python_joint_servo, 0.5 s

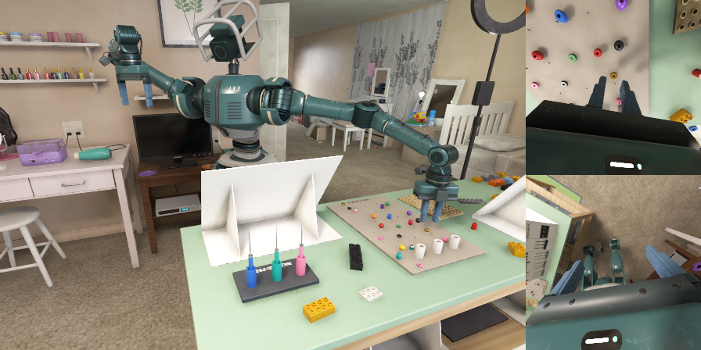R joints 138 43 -107 106 -53 97 -120, 377 -177 404, 0 0 -100, 0 -100 0, 110. L joints 111 109 -126 50 96 -73 -36, 115 781 57, 0 0 -100, -37 93 0, 26. Torso joints 397. Base. Camera 1072 675 504, -83 -43 -35, -46 89 -1
right.servo_j([2.403, 0.753, -1.873, 1.858, -0.925, 1.688, -2.091])
right.gripper.move(0.110)
left.servo_j([1.932, 1.895, -2.207, 0.873, 1.678, -1.273, -0.627])
left.gripper.move(0.026)
torso.move(0.397)
base.move(0.000, 0.000, 0.000)

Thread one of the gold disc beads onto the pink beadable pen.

left.servo_j([1.985, 1.877, -2.320, 0.840, 1.720, -1.227, -0.645])
